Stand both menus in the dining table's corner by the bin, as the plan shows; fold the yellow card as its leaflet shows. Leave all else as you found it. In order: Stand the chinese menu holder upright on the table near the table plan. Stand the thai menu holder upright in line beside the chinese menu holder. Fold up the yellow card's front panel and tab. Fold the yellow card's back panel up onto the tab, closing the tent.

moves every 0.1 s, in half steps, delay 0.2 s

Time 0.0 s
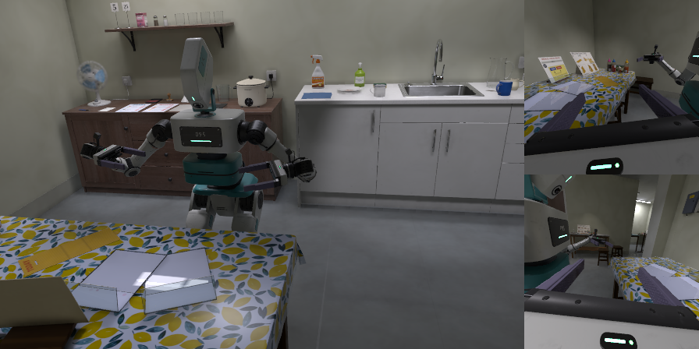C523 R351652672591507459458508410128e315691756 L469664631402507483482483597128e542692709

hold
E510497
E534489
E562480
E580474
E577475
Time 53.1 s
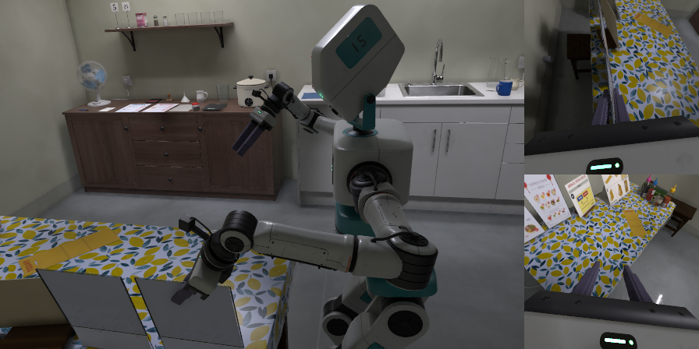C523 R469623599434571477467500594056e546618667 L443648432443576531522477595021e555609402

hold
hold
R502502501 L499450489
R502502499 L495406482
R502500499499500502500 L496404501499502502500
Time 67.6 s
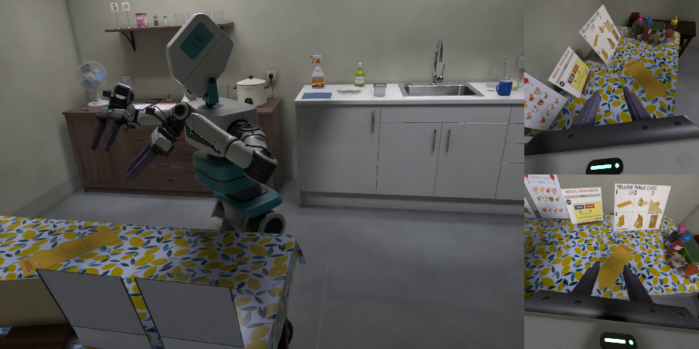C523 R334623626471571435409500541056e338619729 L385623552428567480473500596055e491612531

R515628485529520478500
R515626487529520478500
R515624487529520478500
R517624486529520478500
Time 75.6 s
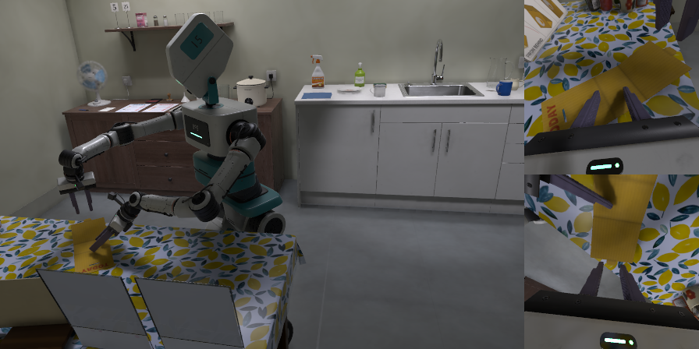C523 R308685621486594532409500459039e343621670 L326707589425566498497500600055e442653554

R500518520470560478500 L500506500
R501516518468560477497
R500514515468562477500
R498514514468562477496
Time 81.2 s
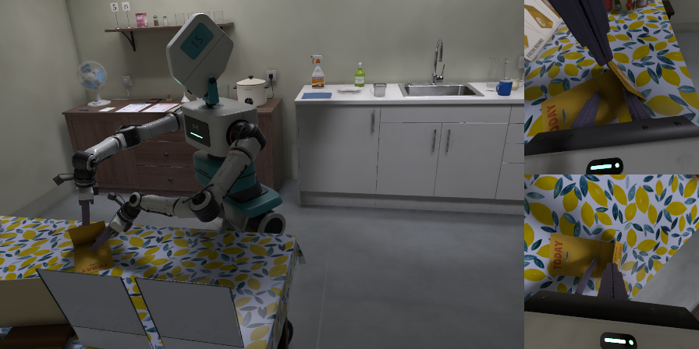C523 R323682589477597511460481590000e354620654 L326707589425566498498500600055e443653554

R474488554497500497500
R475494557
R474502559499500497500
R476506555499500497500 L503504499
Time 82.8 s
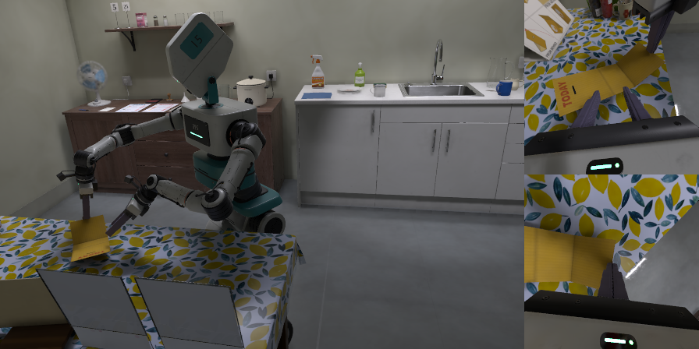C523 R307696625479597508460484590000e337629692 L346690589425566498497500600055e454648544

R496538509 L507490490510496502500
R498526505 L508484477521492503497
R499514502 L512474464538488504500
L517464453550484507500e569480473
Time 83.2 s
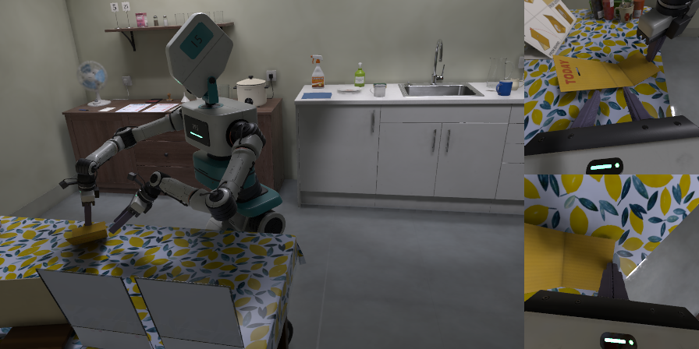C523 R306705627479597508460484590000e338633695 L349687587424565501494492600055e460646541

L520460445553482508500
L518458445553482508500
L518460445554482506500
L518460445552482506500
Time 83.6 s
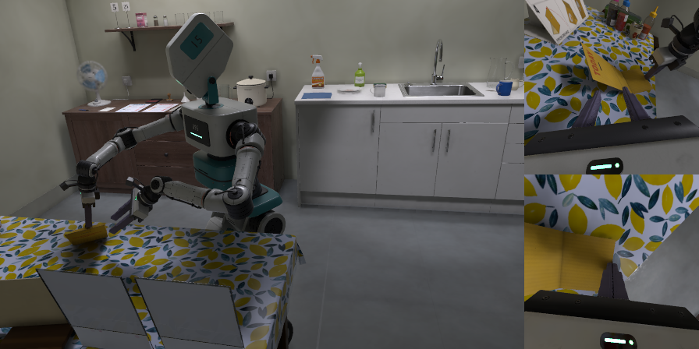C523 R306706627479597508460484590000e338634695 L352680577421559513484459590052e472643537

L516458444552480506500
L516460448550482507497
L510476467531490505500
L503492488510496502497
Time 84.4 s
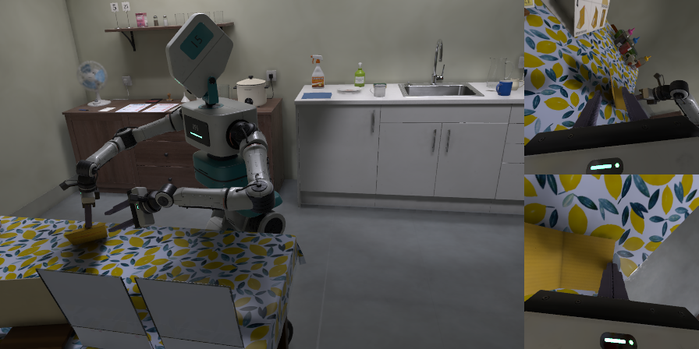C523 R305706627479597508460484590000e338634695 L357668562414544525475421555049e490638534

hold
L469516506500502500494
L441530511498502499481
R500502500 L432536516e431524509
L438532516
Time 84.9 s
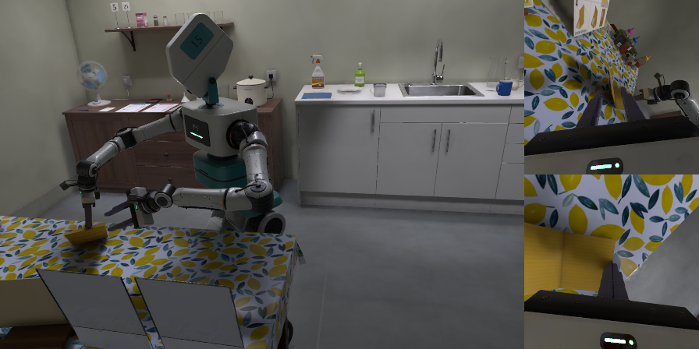C523 R306705627479597508460484590000e338634695 L355669562414545525475421556043e487639535

L448526514
L460522511
L480512506
L495504502
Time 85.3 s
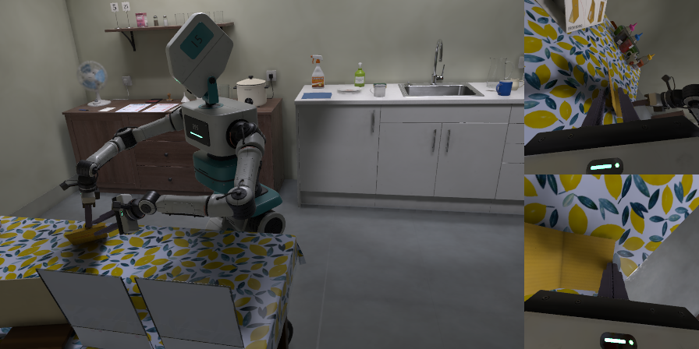C523 R306706627479597508460484590000e338634695 L341677566415545526475421556030e473644537

hold
L500500500500500500470
hold
hold
hold
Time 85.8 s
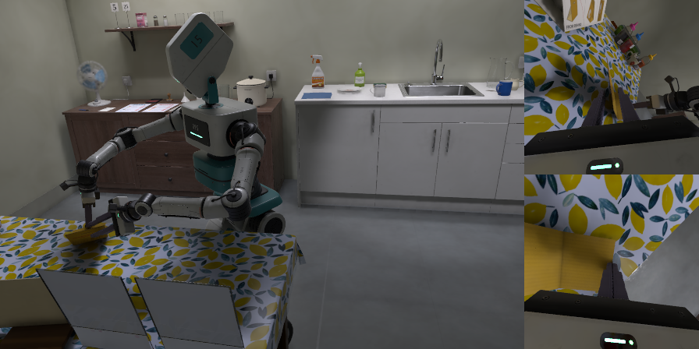C523 R306706627479597508460484590000e338634695 L338678567414545525475421557030e470646538

hold
hold
hold
hold
R500500500500500500522
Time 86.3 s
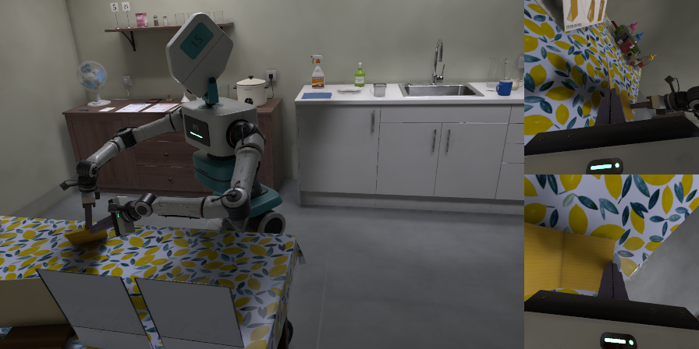C523 R306706627479597508460484590000e338634695 L338678567414545525475421556001e470646538

hold
hold
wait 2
R500500500
R499486502498500499500
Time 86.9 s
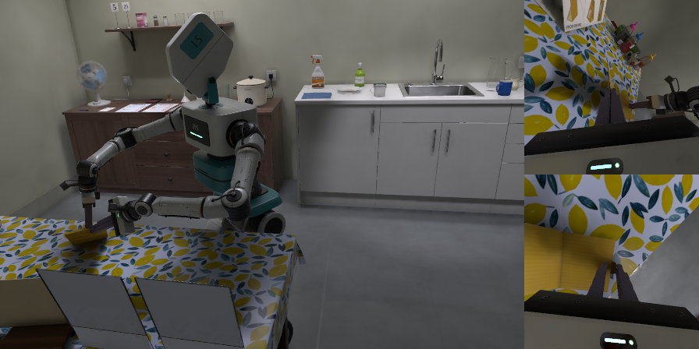C523 R306706627479597508460484590022e338634695 L338678567414545525475421557001e470646538

R498462504496500498500
R490458522482498492484
R480476550455496482500
R478490560440496478478 L499500502495500498500
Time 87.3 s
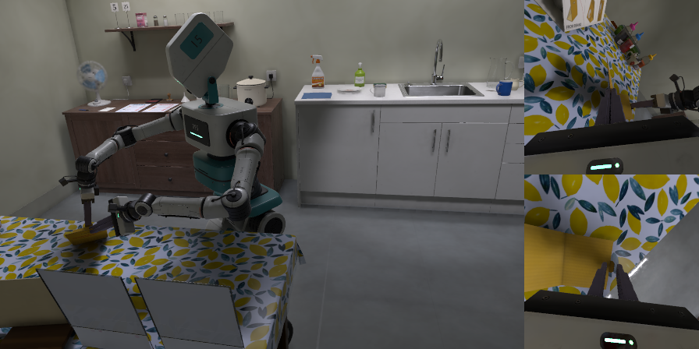C523 R305700629481598502459491591022e336632701 L338678567414545525475421556001e470646538

R486492536439496480500 L498504504484500493500
R497492507443496479500 L498508504476500490500
R503494493445498480500 L495512507473500488500
R503494488447498481500 L494516513471500487500
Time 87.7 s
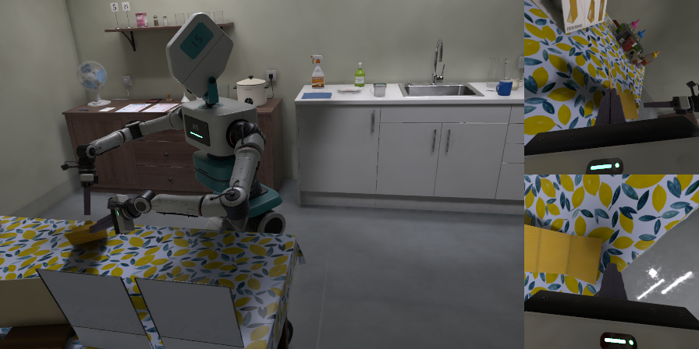C523 R302698637495593463458531585000e339634726 L338679567416550522473427562001e469645538

R503492488449496482500 L493518516469500486500
R508490477456498485500 L490514517471500487500e455490508
R520490454472500490500 L491504520475500487500
R531492430485498495500 L491496520476498490500
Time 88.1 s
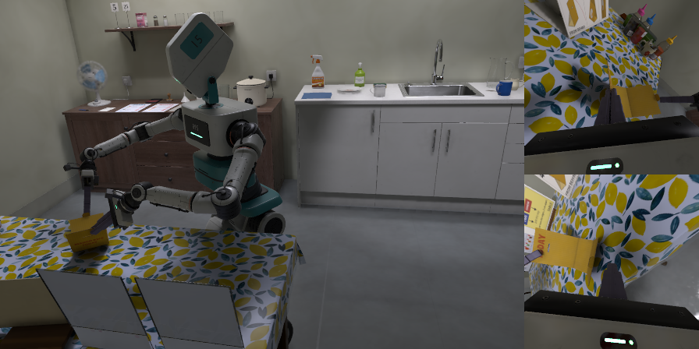C523 R303696634508569429464569563000e346640738 L336682571422562508466447578001e460644540

R535490421 L491494520476500490500
R534482428 L490492522476500490500
R525472443 L490492522476500490500
R520466454 L490492524477500488500
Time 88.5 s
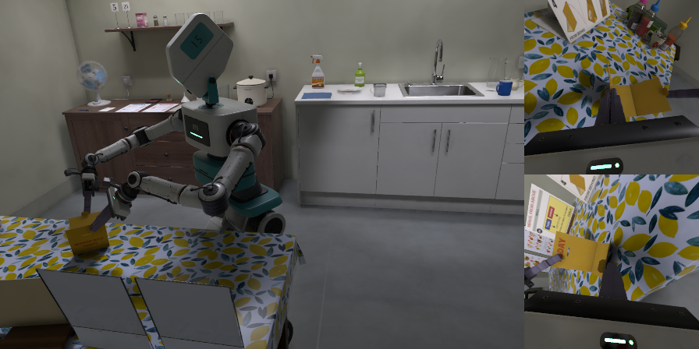C523 R309694620510564424465574557000e345643733 L335681575427568497463463585001e452642542

R518470460 L489494526477500488500
R520478459 L489496526476500490500
R519484456 L490496524478500490500
R521490452 L492498518482500492500
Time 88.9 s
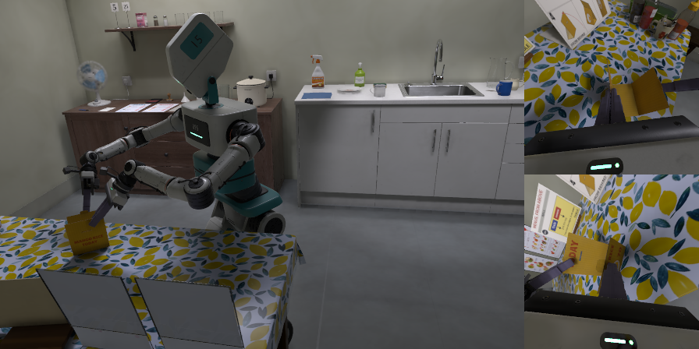C523 R313687610510564424465574558000e343642727 L332679580432572484460482590001e441638547

R521496452 L495500511489500495500
R521502452 L498500505
R521508452
R519512458 L499500502500502500500
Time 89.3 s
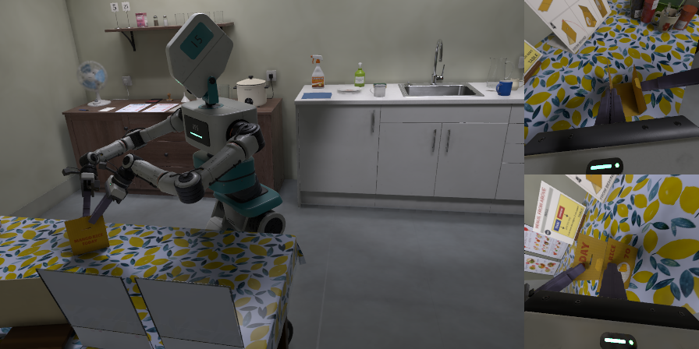C523 R318685599510564424465574558000e341643720 L331679583436573476459495591001e432635552

R514512469
R508508482
R503504493
hold
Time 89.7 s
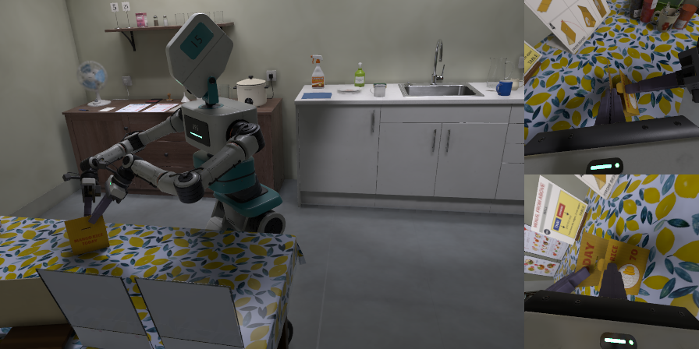C523 R322688591510564424465574558000e341645713 L331679583436573476460495591001e432635552

hold
hold
L500500500498500499500
R499500502 L499500502
L498500505496500498500
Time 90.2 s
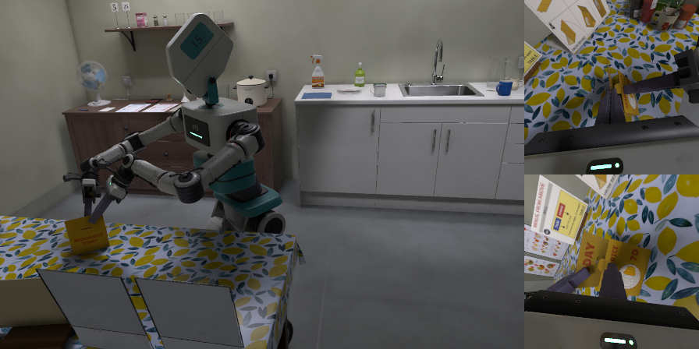C523 R322688591510564424465574558000e341645713 L331679584436573476460495591001e432635552

L497500507493500497500
L496500509491500496500
L495500511491500496500
L495502511489500495500
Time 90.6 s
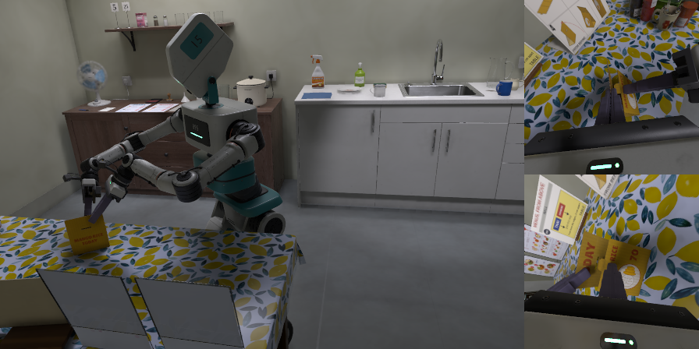C523 R322688591510564424465574558000e341645713 L330678584437573474460499592001e430635554

L494502513489500495500
R498498499 L494502513489500495500
L494502513489500495500
L494504513489500495500
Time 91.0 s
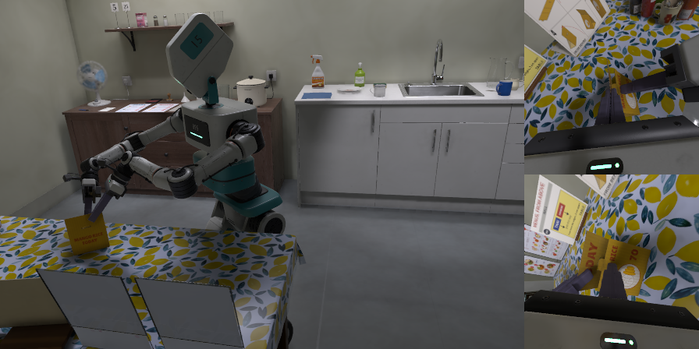C523 R322688591510564424465574558000e341645713 L329679587440573467460509591001e424633560

R500500500 L495502511489500495500
L497502507
L499502502498500499500
hold
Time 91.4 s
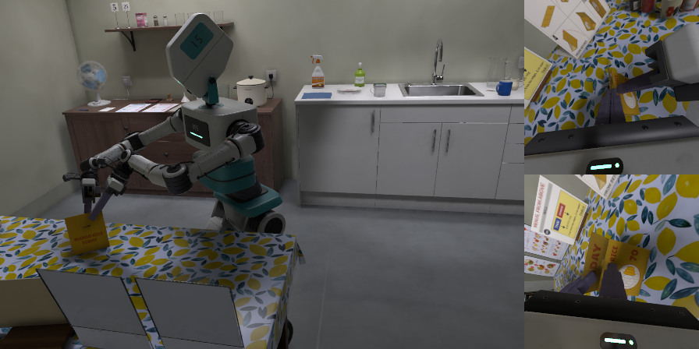C523 R322688591510564424465574558000e341645713 L328679590443572461460517590001e421632564

hold
R499494506 L500500500500500500518
R498488514 L500500500500500500519
R497482523
R497478527
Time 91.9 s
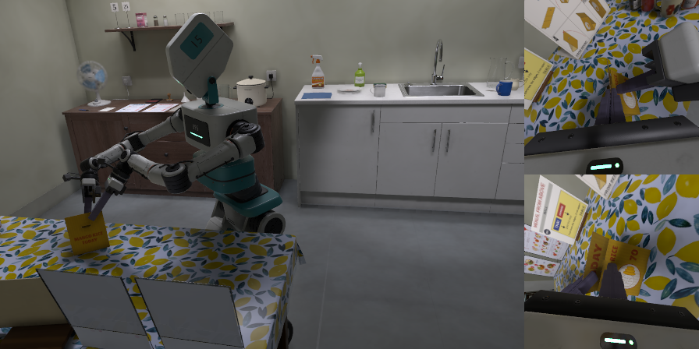C523 R322687592510564424465574558000e341644714 L328679590443572460460518590001e420632564

R495474531 L502498501
R497472531501500498510 L508490506500500500503
R496466540501500498508 L523468517
R493456550500500500539 L541446527500500500520
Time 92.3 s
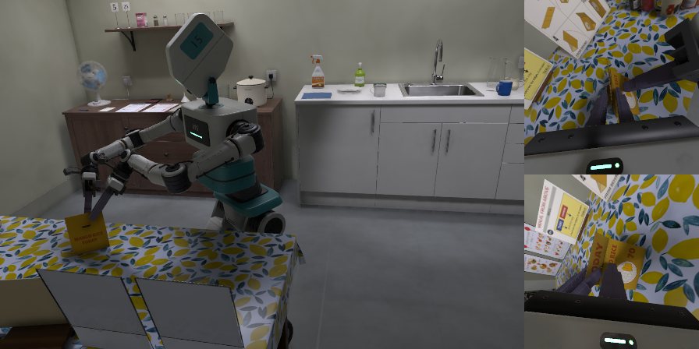C523 R321683597510564424465574558000e341642719 L328679590443572460460518590019e420632564

R499442556500496509500 L559428526502502501500e507460479
R505426559505492519540 L569420513502502501518e515438467
R515412555508486532540 L576420486504502502500e537442446
R523408547509484539527 L574428467505504502500e549456443
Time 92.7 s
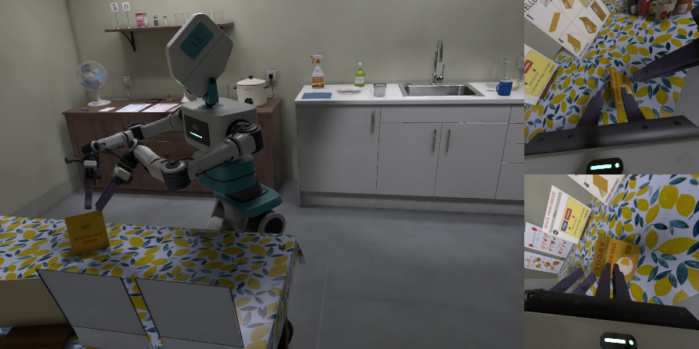C523 R320671609508565425461572558023e341634731 L339666595442572461461517591052e422623559

R517440525508488527500 L547456473e537478462
R506480507 L516484489500500500500
hold
hold
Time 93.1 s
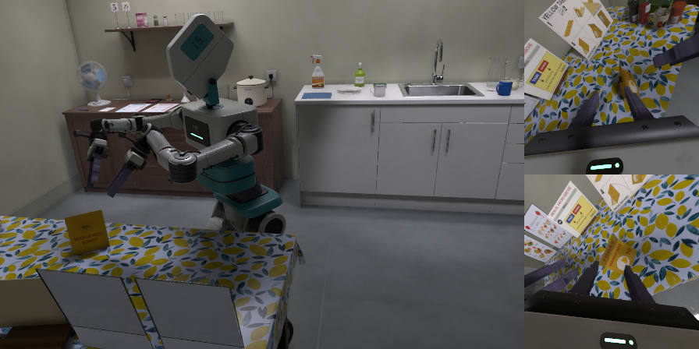C523 R324656617499570428442558557060e342628736 L351654591439571465463514592060e430617551

hold
hold
hold
hold
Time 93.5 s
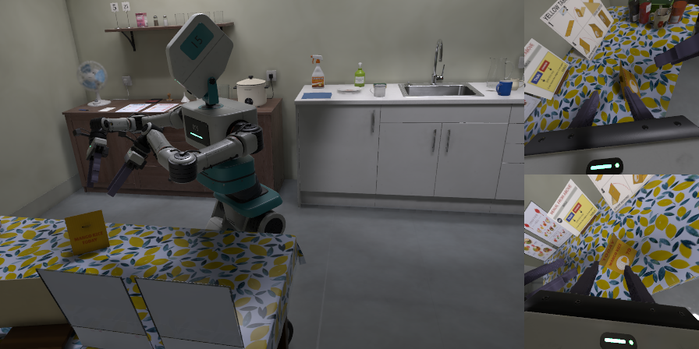C523 R324655617500570429441558557060e341628736 L351654590440571464463515592060e429617551

hold
hold
hold
hold
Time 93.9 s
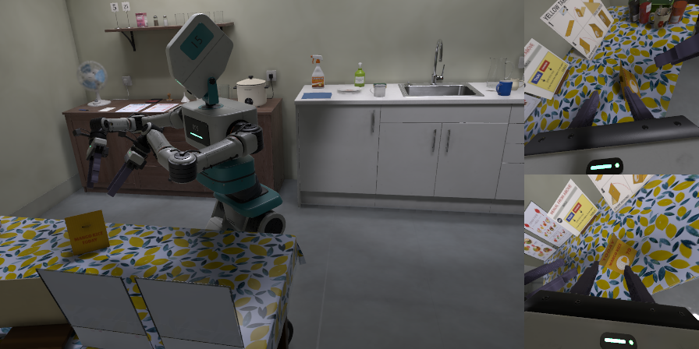C523 R323656617500570429441558557060e341628736 L351654590440571464462515592060e429617551

hold
hold
hold
hold
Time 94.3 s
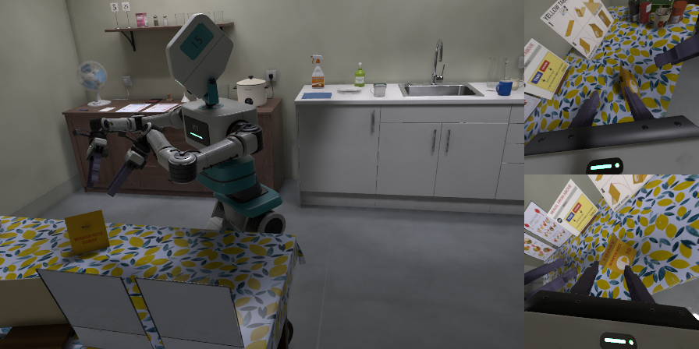C523 R323656617500570429441558557060e341628736 L351654590440571464462515592060e429617551

done
